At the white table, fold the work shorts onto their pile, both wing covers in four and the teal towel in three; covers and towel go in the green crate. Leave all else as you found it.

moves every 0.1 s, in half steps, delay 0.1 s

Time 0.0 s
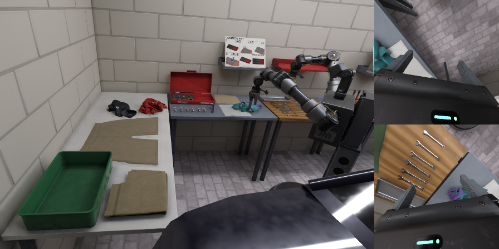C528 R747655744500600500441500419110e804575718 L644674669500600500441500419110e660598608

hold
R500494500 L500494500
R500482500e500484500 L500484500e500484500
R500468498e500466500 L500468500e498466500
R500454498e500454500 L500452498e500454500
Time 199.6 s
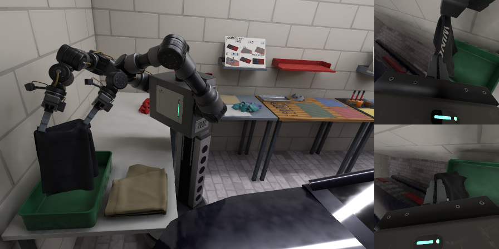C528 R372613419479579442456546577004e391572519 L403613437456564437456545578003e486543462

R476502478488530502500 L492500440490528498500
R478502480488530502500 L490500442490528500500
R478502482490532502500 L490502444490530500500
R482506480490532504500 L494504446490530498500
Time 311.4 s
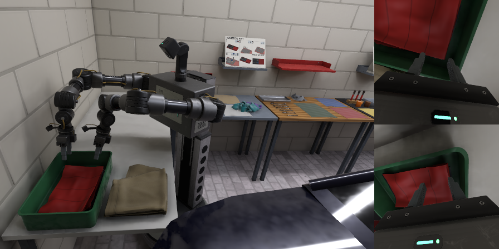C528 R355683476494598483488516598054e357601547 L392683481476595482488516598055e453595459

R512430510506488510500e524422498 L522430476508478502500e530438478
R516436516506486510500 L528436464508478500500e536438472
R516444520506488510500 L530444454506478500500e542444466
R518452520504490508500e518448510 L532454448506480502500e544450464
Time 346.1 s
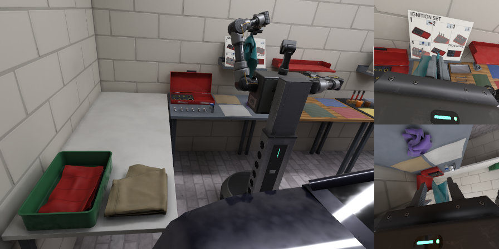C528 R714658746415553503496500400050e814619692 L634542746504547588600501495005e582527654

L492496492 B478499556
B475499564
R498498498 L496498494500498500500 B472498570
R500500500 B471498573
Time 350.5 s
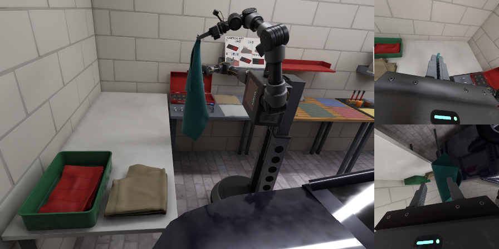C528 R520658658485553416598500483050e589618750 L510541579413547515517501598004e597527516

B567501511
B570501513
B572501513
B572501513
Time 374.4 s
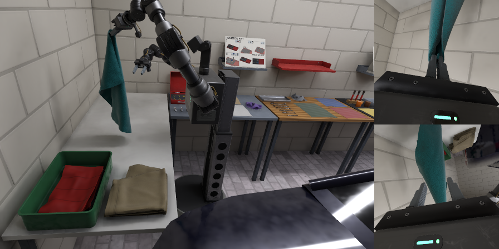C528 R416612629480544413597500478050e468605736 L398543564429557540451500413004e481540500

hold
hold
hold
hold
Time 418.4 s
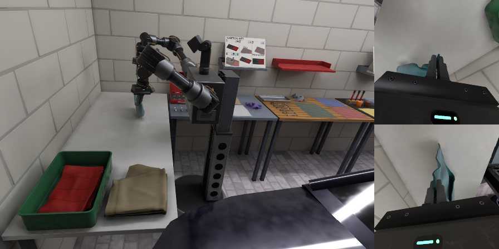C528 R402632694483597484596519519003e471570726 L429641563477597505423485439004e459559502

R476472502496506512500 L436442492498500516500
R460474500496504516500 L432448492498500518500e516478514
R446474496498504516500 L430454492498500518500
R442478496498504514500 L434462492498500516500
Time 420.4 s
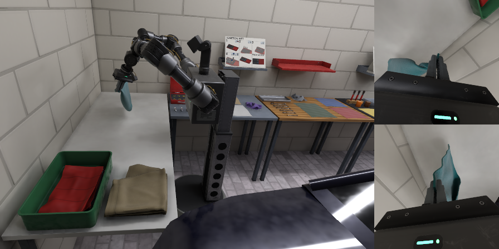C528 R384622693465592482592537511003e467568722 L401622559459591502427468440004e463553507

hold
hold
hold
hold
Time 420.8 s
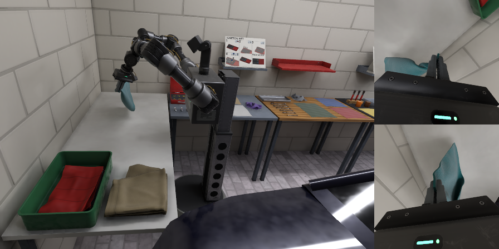C528 R384622693465592482592537511003e467568722 L401622559459591502427468440004e463553507

hold
hold
hold
hold
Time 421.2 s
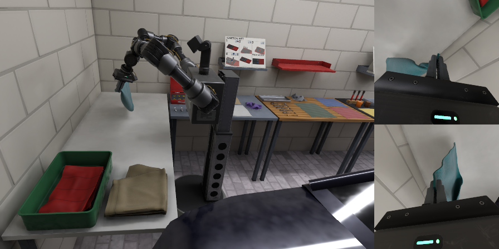C528 R384622693465592482592537511003e467568722 L401622559459591502427468440004e463553507

hold
hold
hold
hold
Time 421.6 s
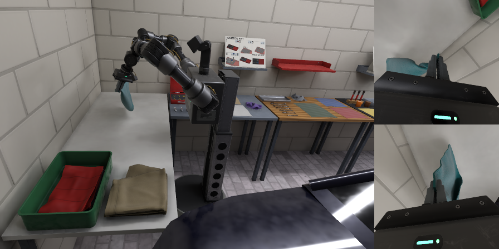C528 R384622693465592482592537511003e467568722 L401622559459591502427468440004e463553507

hold
hold
hold
hold
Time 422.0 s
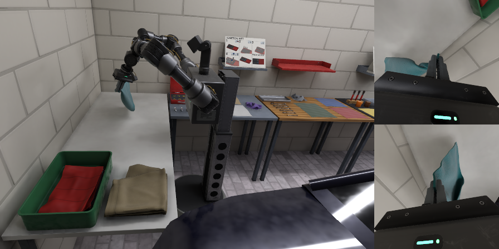C528 R384622693465592482592537511003e467568722 L401622559459591502427468440004e463553507

hold
hold
hold
hold
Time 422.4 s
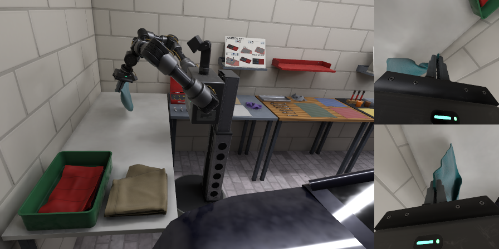C528 R384622693465592482592537511003e467568722 L401622559459591502427468440004e463553507

hold
hold
hold
hold
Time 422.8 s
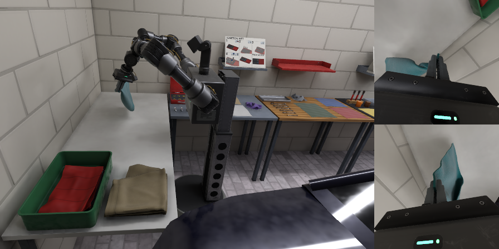C528 R384622693465592482592537511003e467568722 L401622559459591502427468440004e463553507

hold
hold
hold
hold
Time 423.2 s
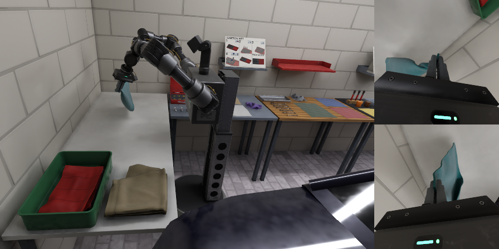C528 R384622693465592482592537511003e467568722 L401622559459591502427468440004e463553507

hold
hold
hold
hold
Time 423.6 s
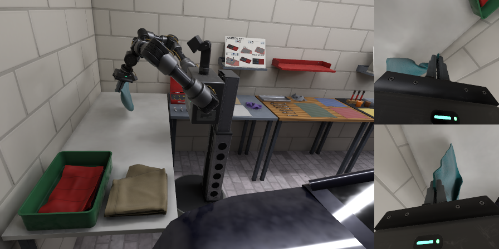C528 R384622693465592482592537511003e467568722 L401622559459591502427468440004e463553507

hold
hold
hold
hold
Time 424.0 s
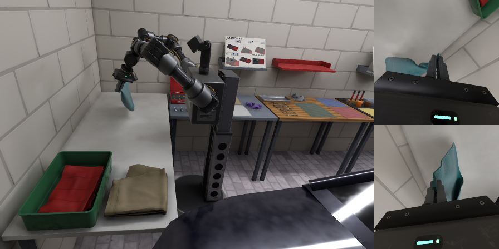C528 R384622693465592482592537511003e467568722 L401622559459591502427468440004e463553507

R496500498 L488500498498500504500
R492500496500502502500 L474500494498502506500
R488500494500504504500 L458500492498504510500
R486500490502506504500 L444500488498504512500
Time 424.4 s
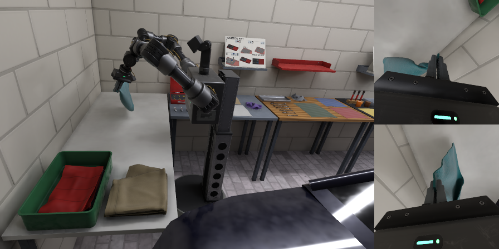C528 R383622693464592482592538511003e467568721 L397622559456590502427466441004e462553507

R484502486502508504500 L434502486496504514500e488510510
R484502484502508504500 L428502484496504516500e488512510
R486504484502508506500 L426502482496504518500e484516508
R490504482500508506500 L426504482496504518500e482520506
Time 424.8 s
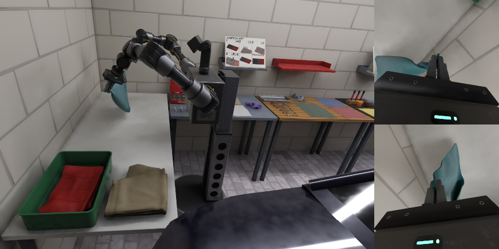C528 R380622690461591486591540506003e465568720 L383622555448585501429457444004e460556509

R492506480500508504500 L426506482494506518500
R494508478500506504500 L426506482494506518500
R496510474500508504500 L426508480494504518500
R498512472500508502500 L428510478494504518500
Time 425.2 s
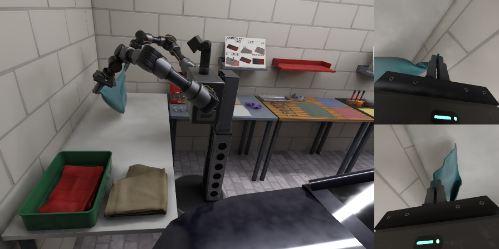C528 R378624685458590488590543502003e463568719 L367624551438579500432447449004e456561510

R500512472500506502500 L434510480494506516500
R502512472500506502500 L442510482496504514500
R502510478500506502500 L456508486496504510500
R504508484500504500500 L468506490496502508500e492512506
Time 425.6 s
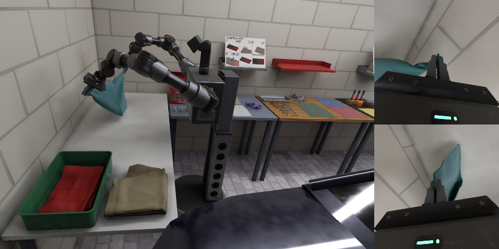C528 R378627679456589491590544497003e462569718 L354626547431572500436439453004e451567511

R510508486 L484506490e498504502
R516512484500502500500 L496508488498502502500
R526518478500504502500 L502514482
R532522470500504500500 L502518478498502500500
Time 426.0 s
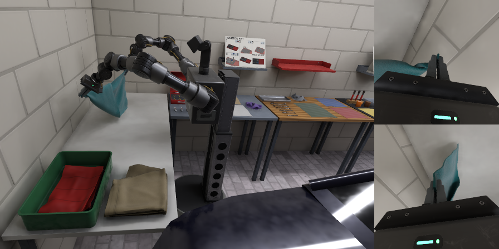C528 R381630676456589492590544496003e461569717 L351628545429571499437437455004e450569511

R538528464498504500500 L500524474498502498500
R544534460498504500500 L500526472498502498500
R546534458500506498500 L500526472498502498500
R544534458500506498500 L500524472498502496500
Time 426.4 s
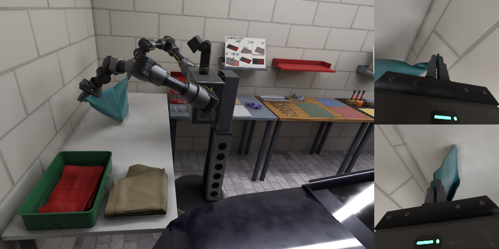C528 R389636669455589493589544493003e461571719 L351633540430572500435437457004e450571507

R544536456500504498500 L500524470498502496500
R544538456498504498500e486496484 L500526472
R542538458498506498500e484492480 L500528476498502496500
R542542462498506496500 L502528476
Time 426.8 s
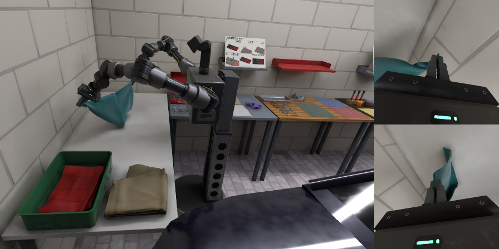C528 R398644659456590495590543489003e458570716 L351639534432574500433438458004e450574502

R542546462 L502528480500500496500
R540548462500504496500 L502530482500500496500
R538548464500504496500 L502530484500502496500
R536548466498504496500 L502530484500502496500
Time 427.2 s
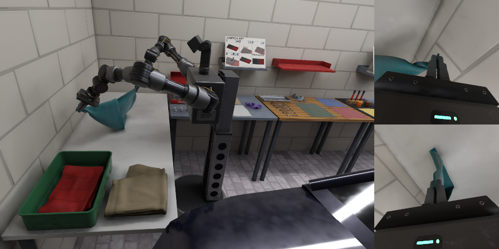C528 R407654652458591496590541486003e453570710 L351645530435576500431441459004e449577500

R536550466498504496500 L502532484498502496500e496510496
R538552466498504496500 L502532486498500496500
R538552468498504496500 L502532488500500496500
R536552468500506496500e460510444 L502532484500500496500
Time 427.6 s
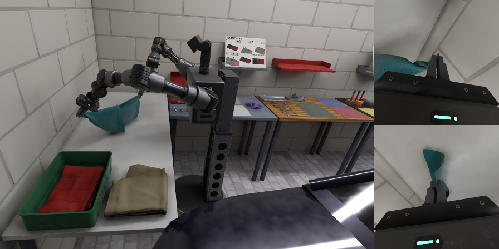C528 R415665645460592496591539483003e445572702 L352652527437578500429443459004e448580498

R536550466500506496500e460510438 L504532484500502496500
R538552464498504496500e460518436 L506534484500502496500
R538550466498504494500 L508532486500502496500e494526484
R538550468498504494500 L510532488498500496500e496528482
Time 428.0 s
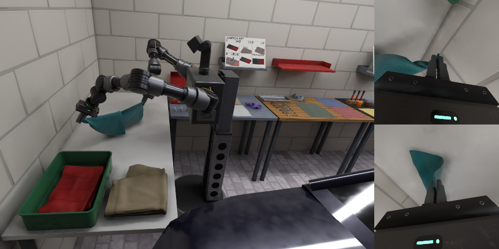C528 R423676637463593497591536480003e436575689 L353659524440580501427445460004e447584496

R538552468498504494500 L512534488498500494500e498524486
R538552466498502494500 L512534486e500516488
R538552466498502494500 L512536486500502496500
R538550466498504494500 L514536486500502496500
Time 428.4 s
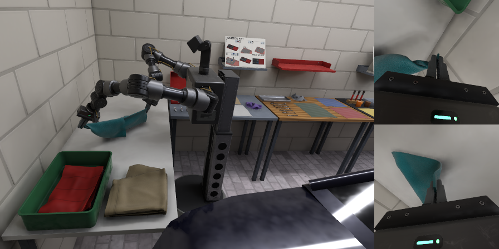C528 R431687630467594497592532478003e429582674 L355666521442581501425447461004e447589492

R536552466498504492500 L512540488500500494500e498536482
R534554466498504492500 L510544486500500494500e496540484
R536552464496504490500 L510550484500500494500e498532488
R538548462496504488500 L512552482500500494500e500524490
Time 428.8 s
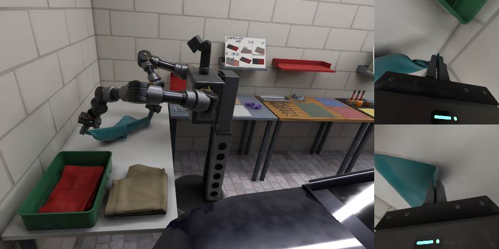C528 R439699623471596497593527475003e424592659 L358675518445584501423450461004e447595489

R536538464496502488500 L514548480502500494500
R532526468496502490500 L514542478502500494500
R524516474 L514534478
R518508482498500496500 L510524484500500496500
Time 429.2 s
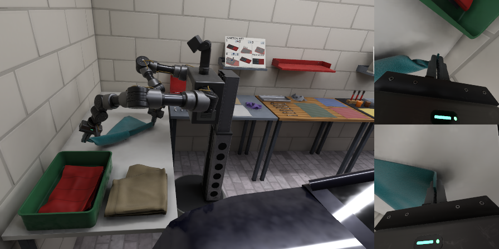C528 R446706616478598495594519472003e422601651 L360685514449586502421454460004e447601486

R510504492500500496500 L508514490
hold
hold
hold
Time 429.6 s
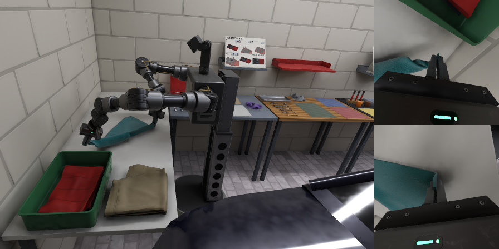C528 R447707614480598495594518472003e422603648 L362688512450587502420455460004e447603485

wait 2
R502500500500500500540 L500500500500500500540
R502500500498500500540 L500500502500500500540
R500500500498500500540 L500500500500500500540
R500500500500500500540 L500498500500500500530
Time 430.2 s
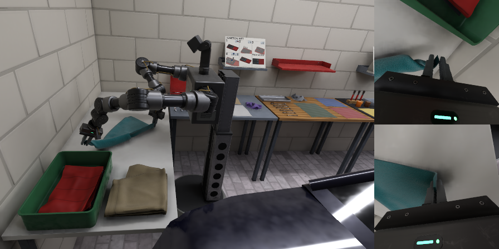C528 R447707614480598495594518472006e422603648 L362688512450587502420455460022e447603485

R500500500500500500531
hold
hold
hold
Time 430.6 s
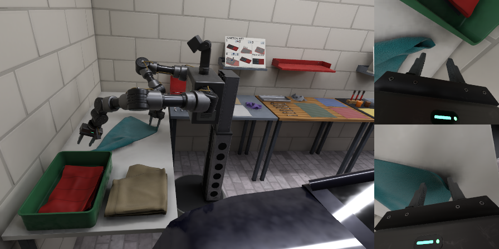C528 R447707614480598494594518472052e422603649 L362688512450587502420455460052e447603485

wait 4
R502494500 L500496500
R504484500 L502486500
R506472498 L506474500
R508456496 L512460498
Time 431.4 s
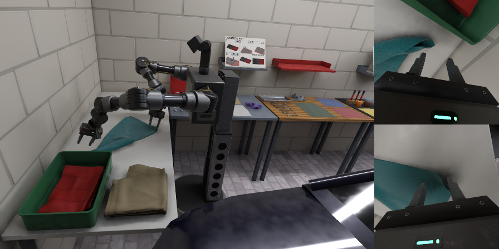C528 R447705614480598494594518472052e422601648 L362687512450587502420455460052e447602485

R504446500502496498500 L520454502500498498500
R498444506504488494500 L534454512500496494500
R486450514504480492500 L548464528502492488500e508460504
R470458524504474490500 L556472546502490486500e502462516
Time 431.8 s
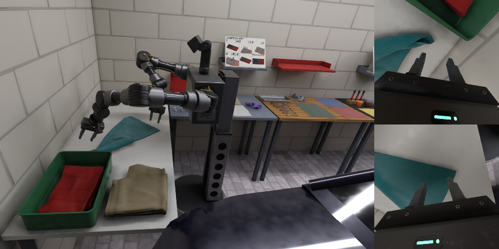C528 R448695614482598495596517476052e424591651 L366678513451587502420456459052e450596482

R456468534504474490500 L558480560502490484500e496470526
R450476538504476490500 L558486568502490486500e494476530
R448482538504478490500 L558490570502490486500
R448484536504478492500 L558494568502492486500
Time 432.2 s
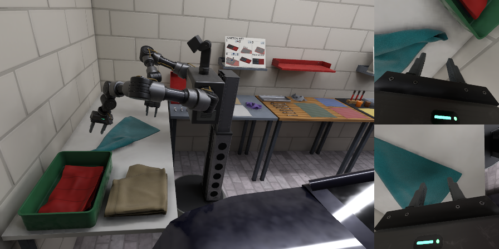C528 R440688621490599495599510495052e427585670 L378673524460592500419465452052e450589487

R448486536504480494500e516494550 L556494570502492488500
R448490536504480494500e514494538 L556496572504492488500
R450492536504478492500e512496530 L556498570502492488500
R452496534504478494500 L558500570502492486500
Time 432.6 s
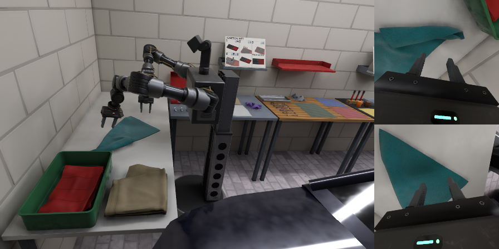C528 R429685628496600497599504510052e430584683 L389672539468595500420473447052e447586494

R454498532504478496500 L558502570502490486500
R454500530502476498500 L556504570502490488500
R456502528502478500500 L556508570502492488500
R456504526500478500500 L556512570502492488500e490498558
